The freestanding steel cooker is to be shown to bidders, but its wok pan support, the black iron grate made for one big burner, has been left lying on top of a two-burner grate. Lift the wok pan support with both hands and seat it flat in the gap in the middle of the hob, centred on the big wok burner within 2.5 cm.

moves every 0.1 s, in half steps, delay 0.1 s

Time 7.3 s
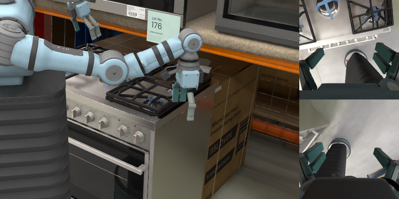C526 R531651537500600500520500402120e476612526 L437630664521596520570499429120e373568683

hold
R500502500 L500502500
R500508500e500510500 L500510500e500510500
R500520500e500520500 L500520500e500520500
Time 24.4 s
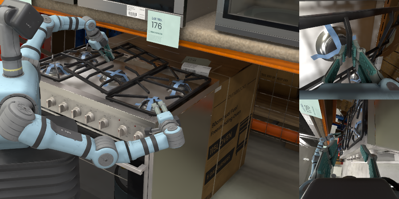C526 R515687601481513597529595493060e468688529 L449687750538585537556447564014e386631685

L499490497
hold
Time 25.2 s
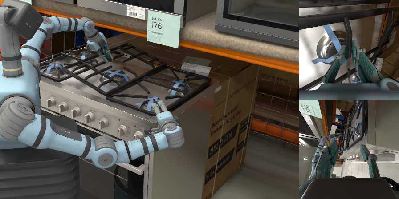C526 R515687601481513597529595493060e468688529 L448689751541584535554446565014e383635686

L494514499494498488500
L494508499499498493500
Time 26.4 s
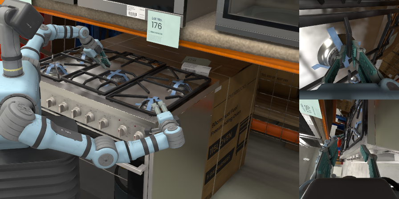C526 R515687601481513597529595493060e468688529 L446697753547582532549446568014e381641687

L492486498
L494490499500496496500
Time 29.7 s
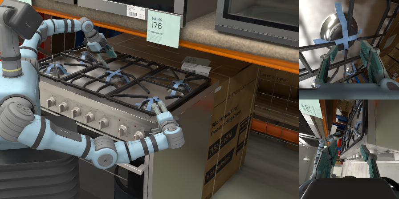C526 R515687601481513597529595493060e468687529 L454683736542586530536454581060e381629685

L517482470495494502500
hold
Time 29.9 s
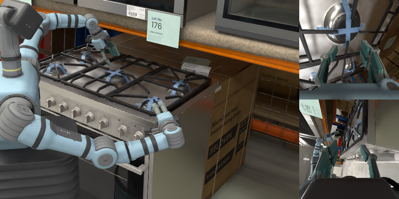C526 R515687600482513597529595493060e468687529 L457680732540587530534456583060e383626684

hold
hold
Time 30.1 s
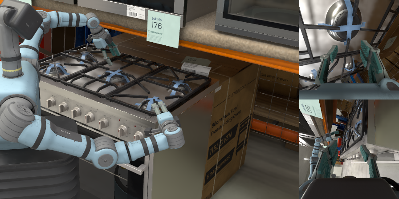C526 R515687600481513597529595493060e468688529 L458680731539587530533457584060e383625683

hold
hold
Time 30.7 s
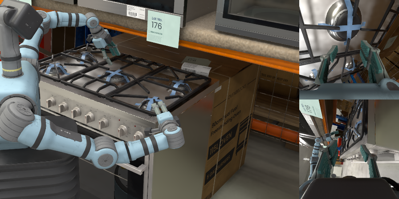C526 R515687600481513597529595493060e468687529 L457680731540587529533457584060e383626683

L501500498
hold
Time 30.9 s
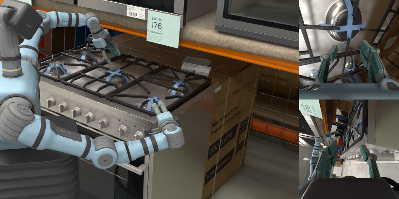C526 R515687600482513597529595493060e468687529 L457680731540587529533457584060e383625683

hold
hold
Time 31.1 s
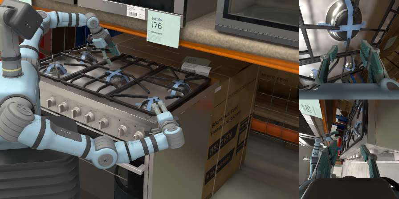C526 R515687600481513597529595493060e468687529 L458680731540587529533457584060e383625683

hold
hold
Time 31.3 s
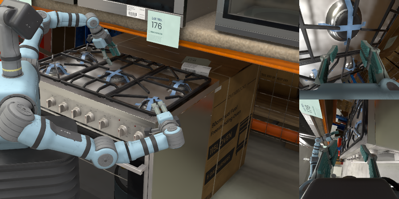C526 R515687600481513597529595493060e468687529 L457680731540587529533457584060e383625683

hold
hold
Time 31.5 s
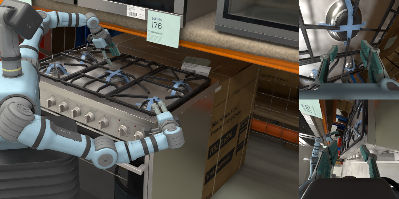C526 R515687600481513597529595493060e468687529 L458680731540587529533457584060e383625683

hold
hold
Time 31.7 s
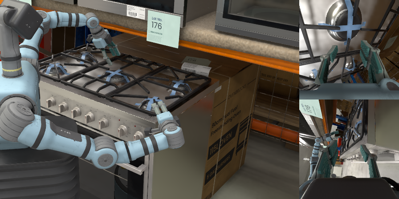C526 R515687600481513597529595493060e468687529 L458680731540587529533457584060e383625683

done
